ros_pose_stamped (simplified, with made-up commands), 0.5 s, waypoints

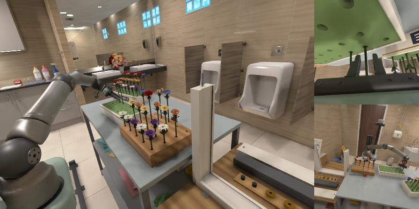R 569 505 231, 64 -38 -67, 51 86 0, 28. Base. Camera 195 -580 566, 52 78 -35, 81 -58 -10
pose: {position: {x: 0.5692, y: 0.5055, z: 0.2309}, orientation: {x: 0.242, y: 0.881, z: -0.108, w: 0.392}}
gripper: {position: 0.0277}
base: {forward: 0.0000, left: 0.0000, turn_left: 0.000}

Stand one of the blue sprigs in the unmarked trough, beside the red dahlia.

pose: {position: {x: 0.5230, y: 0.4843, z: 0.2816}, orientation: {x: 0.305, y: 0.864, z: -0.132, w: 0.378}}
base: {forward: 0.0000, left: -0.0001, turn_left: 0.000}
